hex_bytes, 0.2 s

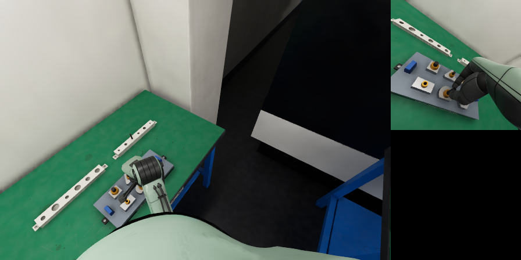R -235 715 312, 2 100 -2, -71 3 70, 0, tips 20 42 148, 21 69 151, 8 53 81, -13 49 72. Base. Camera 819, 0 77 63, 100 0 0

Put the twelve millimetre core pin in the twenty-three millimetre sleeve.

800809896800800800FFF800800800800800800800800800800800800800800800
